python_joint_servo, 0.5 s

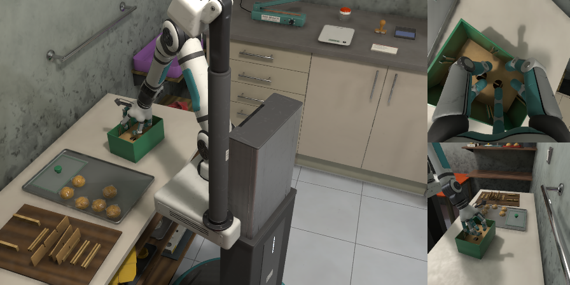R joints 22 29 118 64 14 23, 609 -159 106, 49 4 -87, -21 -96 -16, 50, tips 0 -33 147, 31 -10 147, 19 27 147, -20 26 146, -32 -10 146. Torso joints 648. Base. Camera -548 920 1223, 45 -65 -62, -82 -57 0
arm.servo_j([0.378, 0.509, 2.058, 1.112, 0.246, 0.399])
arm.gripper.move(0.050)
arm.move_thumb(0.000, -0.033, 0.147)
arm.move_index(0.031, -0.010, 0.147)
arm.move_middle(0.019, 0.027, 0.147)
arm.move_ring(-0.020, 0.026, 0.146)
arm.move_little(-0.032, -0.010, 0.146)
torso.move(0.648)
base.move(0.000, 0.000, 0.000)

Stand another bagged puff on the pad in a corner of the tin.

arm.servo_j([0.342, 0.390, 2.090, 0.685, 0.301, 0.878])
arm.gripper.move(0.058)
arm.move_thumb(0.000, -0.037, 0.147)
arm.move_index(0.035, -0.011, 0.147)
arm.move_middle(0.021, 0.030, 0.147)
arm.move_ring(-0.022, 0.030, 0.146)
arm.move_little(-0.036, -0.012, 0.146)
